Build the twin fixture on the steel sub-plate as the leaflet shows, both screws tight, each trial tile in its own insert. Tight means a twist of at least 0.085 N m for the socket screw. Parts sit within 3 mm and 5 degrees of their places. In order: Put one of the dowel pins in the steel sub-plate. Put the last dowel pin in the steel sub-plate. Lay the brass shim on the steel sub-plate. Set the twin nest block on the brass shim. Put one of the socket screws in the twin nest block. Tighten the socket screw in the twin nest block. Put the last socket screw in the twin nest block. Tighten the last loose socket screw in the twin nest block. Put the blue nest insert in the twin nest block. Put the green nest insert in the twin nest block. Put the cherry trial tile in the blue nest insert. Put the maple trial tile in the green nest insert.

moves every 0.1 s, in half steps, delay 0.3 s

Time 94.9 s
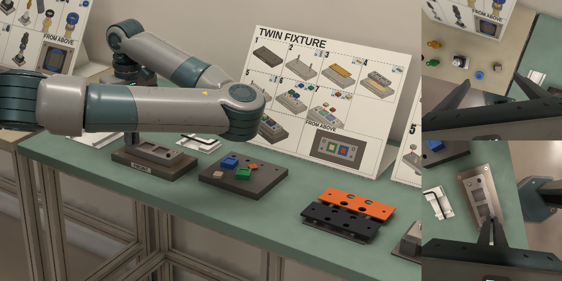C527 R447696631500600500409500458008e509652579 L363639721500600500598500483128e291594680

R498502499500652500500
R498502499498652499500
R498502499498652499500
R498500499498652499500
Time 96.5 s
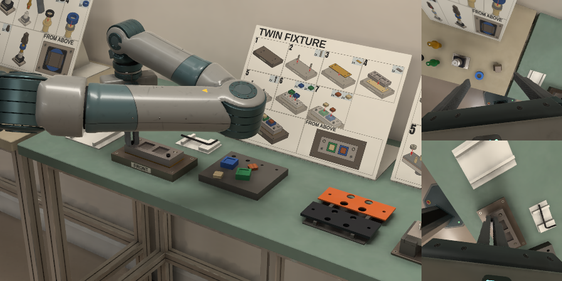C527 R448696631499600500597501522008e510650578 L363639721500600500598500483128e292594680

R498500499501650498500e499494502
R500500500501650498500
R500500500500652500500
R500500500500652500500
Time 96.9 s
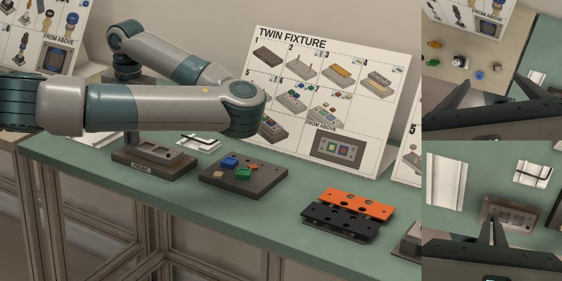C527 R447696631500600500582500442008e510650578 L363639721500600500598500483128e292594680

R500500500500650500500
R500500500500618500500
R498500499500572500500
hold
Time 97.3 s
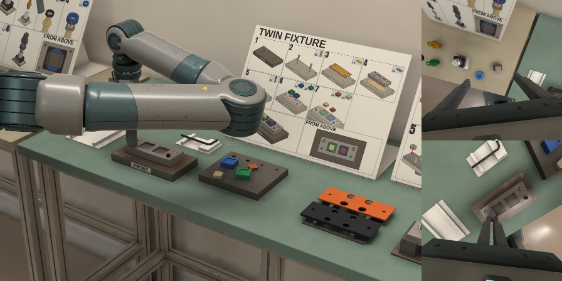C527 R447696631500600500511500401008e510649578 L362639721500600500598500483128e292594680

hold
hold
hold
R498500499498488499514
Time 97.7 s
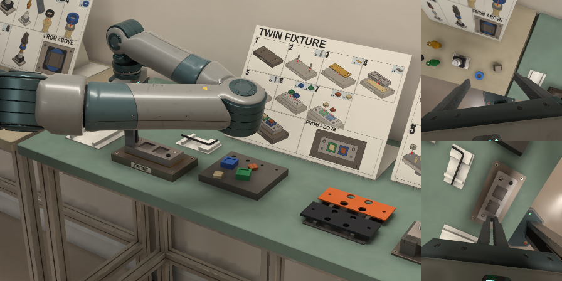C527 R447696631500600500470500405008e510648577 L363639721500600500598500483128e292594680

R498500499498470499506
R498500499500432500500
R498498499500394500500
R498496499500366500500
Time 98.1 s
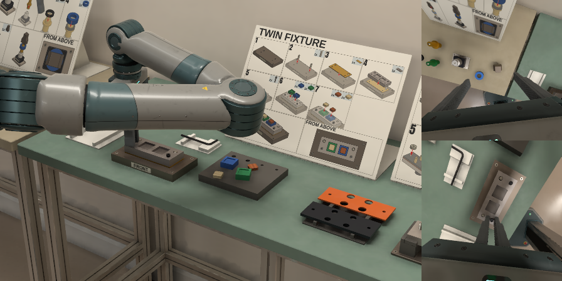C527 R447696631500600500472500404022e510648578 L363639721500600500598500483128e292594680

R498496499500354500500
R498498499500350500500e502498501
R498498499502348501500
R498498499502348501500
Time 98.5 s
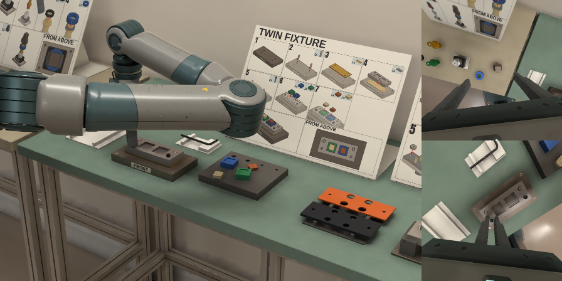C527 R448696631500600500529500404014e510649578 L363639721500600500598500483128e291594680

R497498498500348500500
R497498498500348500500
R497498498500348500500
R498498499500348500500
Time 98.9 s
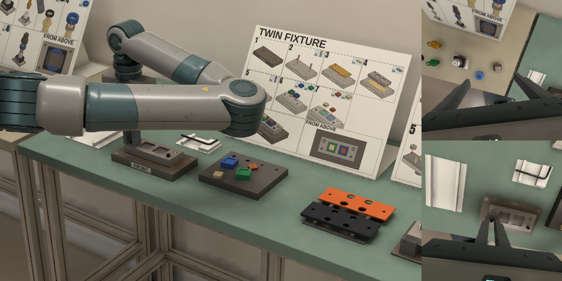C527 R448696631499600500591500459014e510649578 L363639721500600500598500483128e292594680

R498498499500348500500
R498498499502348501500
R498498499502348501500
R498498499502348501500
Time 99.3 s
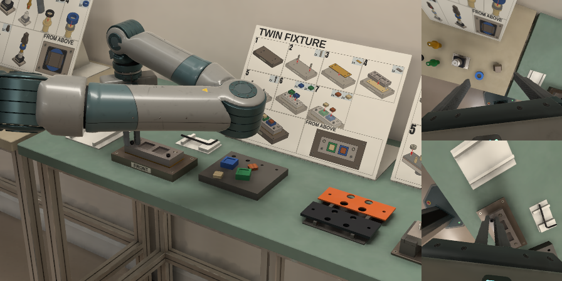C527 R448696631500600500591501541014e510650578 L363639721500600500598500483128e292594680

R498498499500348500500
R498498499501348498500
R498498499501348498500e500500503
R500498497502346501500
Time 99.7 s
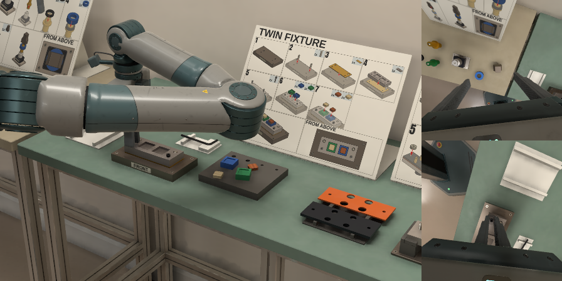C527 R448696631499600500529500596014e510650578 L363639721500600500598500483128e292594680

R498496496500346500500
R497496498500348500500
R497498498500348500500
R498498499500348500500
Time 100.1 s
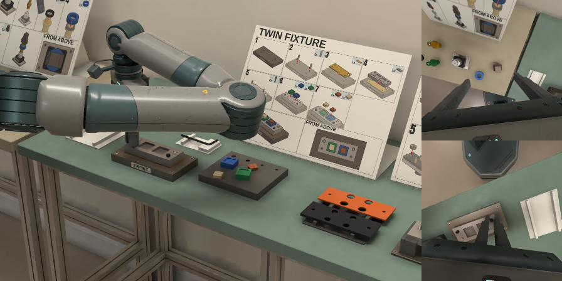C527 R448696631500600500447500585014e510651579 L363639721500600500598500483128e292594680

R498498499500348500500
R498498499502352501500
R498498499500386500500
R498498499500432500500
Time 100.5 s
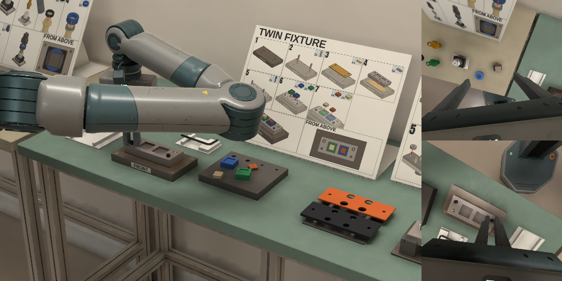C527 R448696631500600500401500515014e510651579 L363639721500600500598500483128e292594680

hold
hold
hold
hold
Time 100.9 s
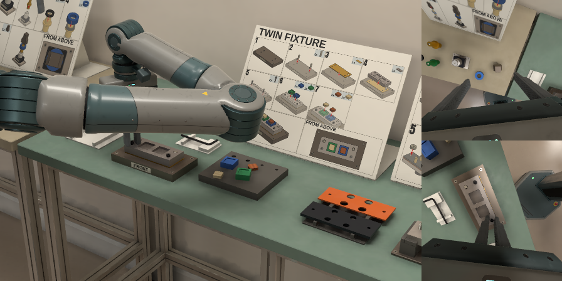C527 R448696631500600500410500457014e509652579 L363639721500600500598500483128e292594680

R497498498500512500486
R497498498500530500500e501492498
R498498499500568500500e503480495
R498498499500606500500
R498498499500634500500
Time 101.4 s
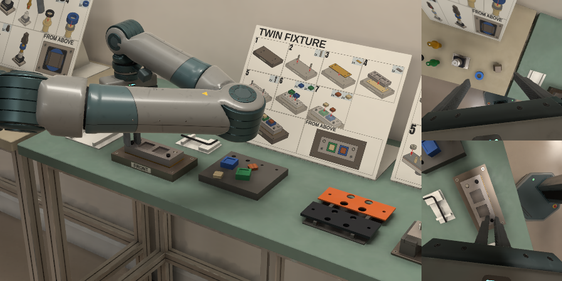C527 R448696631500600500410500456009e509652579 L363639721500600500598500483128e292594680

R498498499500646500500
R498498499501650498500
R498498499501652498500
R498498499498652499500
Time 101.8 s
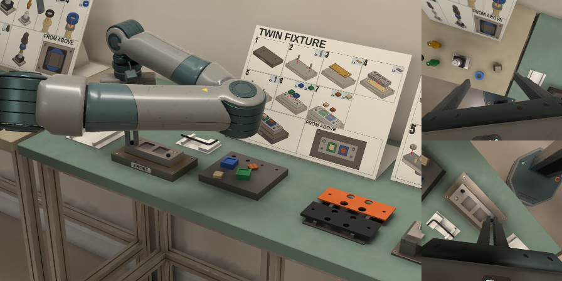C527 R448696631500600500400500504008e510649578 L363639721500600500598500483128e292594680

R498498499498652499500
R498498499498652499500e500494503
R498498499500652497500
R498498499500652497500
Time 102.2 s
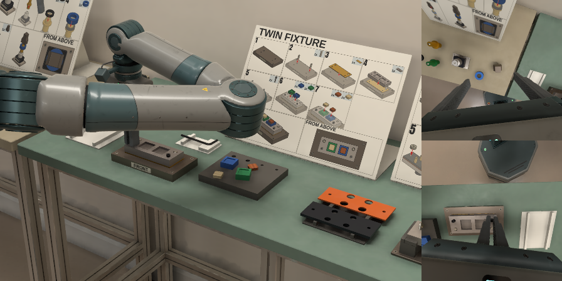C527 R448696631500600500437500577008e510649578 L363639721500600500598500483128e292594680

R498498499501652498500
R498498499500652500500
R498498499500652500500
R498496499500652500500
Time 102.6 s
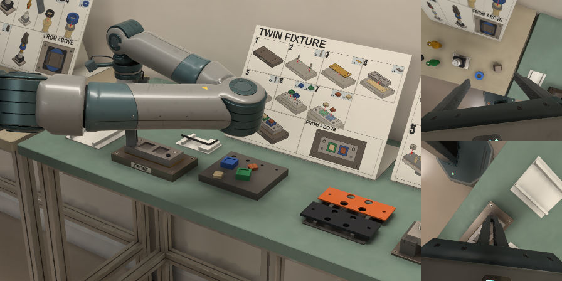C527 R448696631500600500517500599008e510648578 L363639721500600500598500483128e292594680

R498496499500652500500
R498496499500654500500
R498496499498654499500
R498496499498652499500
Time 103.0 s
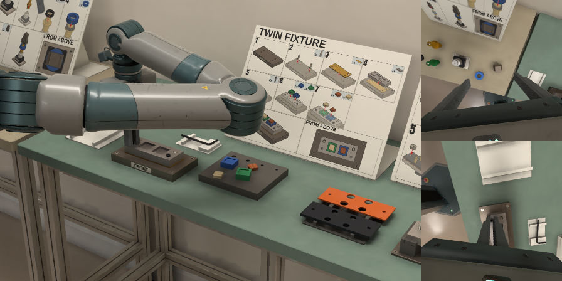C527 R448696631500600500585500552008e510648578 L363639721500600500598500483128e292594680

R498496499498652499500e500494503
R498496499501652498500
R498496499501652498500
R498496499501652498500
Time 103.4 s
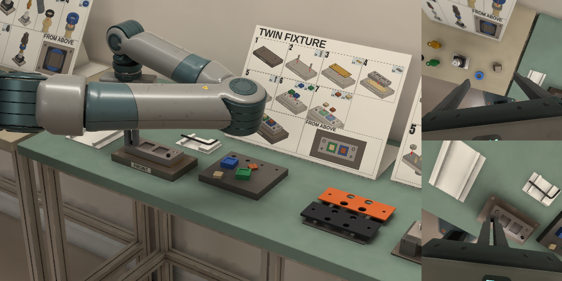C527 R448696631500600500595500470008e510648578 L363639721500600500598500483128e292594680

R498496499500652500500
R498496499500650500500
R498496499500614500500
R498496499500568500500
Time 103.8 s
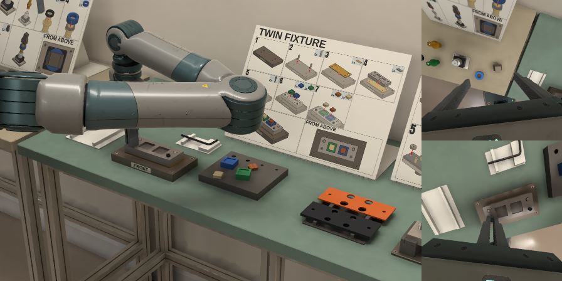C527 R448696631500600500540500408008e510647577 L363639721500600500598500483128e291594680

hold
hold
hold
hold
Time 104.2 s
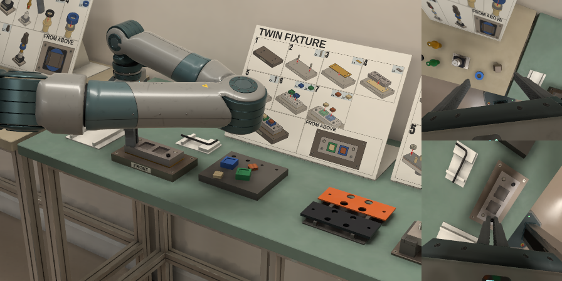C527 R447696631500600500473500404008e510647577 L363639721500600500598500483128e291594680

R498496499500488500514
R498496499500470500505
R498496499500432500500
R498498499500394500500
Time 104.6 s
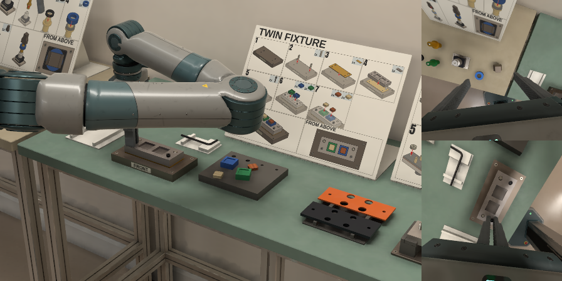C527 R447696631500600500470500405008e510647577 L363639721500600500598500483128e291594680

R498498499500366500500
R497498498500354500500e498500506
R497498498500350500500
R497498498500348500500
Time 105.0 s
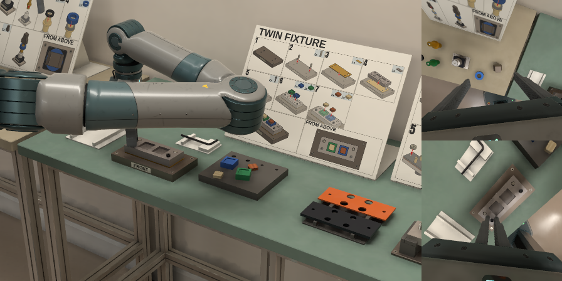C527 R448696631499600500509500400013e510647577 L363639721500600500598500483128e291594680

R498498499500348500500
R498498499500348500500
R498498499502348501500
R498498499502348501500
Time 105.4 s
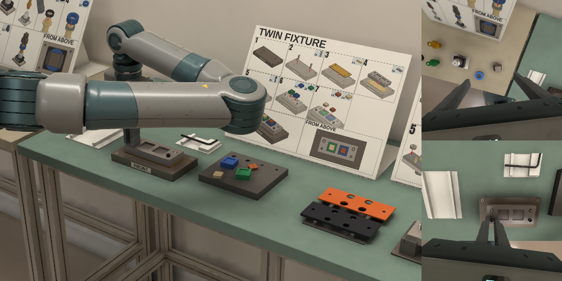C527 R448696631500600500580500440013e510647578 L363639721500600500598500483128e291594680

R498498499502348501500
R497498498500348500500
R497498498501348498500
R497498498500348500500e501502506
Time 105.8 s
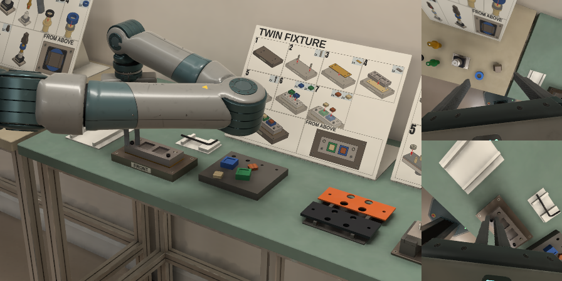C527 R448696631499600500598501521013e510648577 L363639721500600500598500483128e291594680

R498498499500348500500
R498498499500348500500
R498496499502348501500
R498498499502348501500
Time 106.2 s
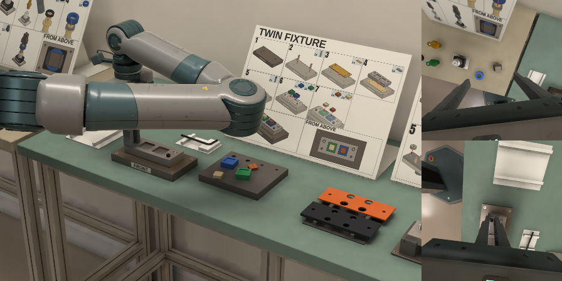C527 R447696631500600500548501587013e510649578 L363639721500600500598500483128e291594680

R498498499502348501500
R498498499500348500500e499500504
R498498499500348500500
R498498499500346500500
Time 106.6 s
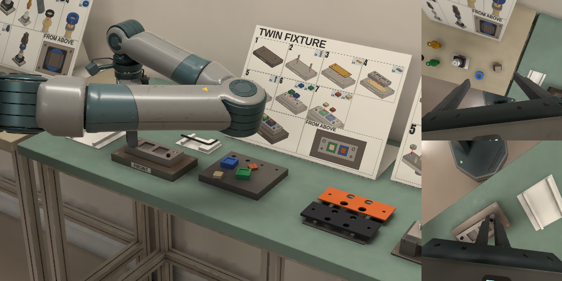C527 R448696631500600500466500594013e510649578 L363639721500600500598500483128e292594679

R497498498502346501500
R497498498502348501500
R498496499502352501500
R498498499500386500500
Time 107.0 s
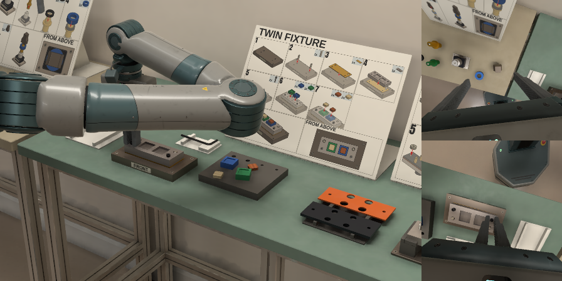C527 R448696631500600499407500536013e510649578 L363639721500600500598500483128e292594680

R498498499500432500500
hold
hold
hold
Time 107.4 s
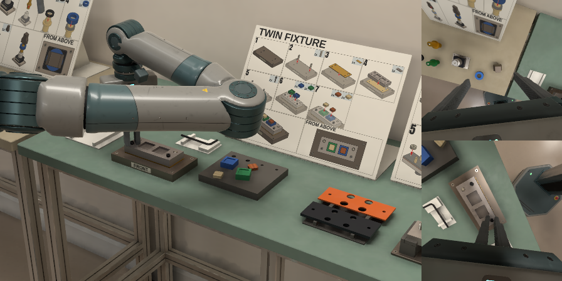C527 R448696631500600500407500462013e510650578 L363639721500600500598500483128e292594680

hold
R498498499500512500486
R498498499500530500500
R498498499501568498500
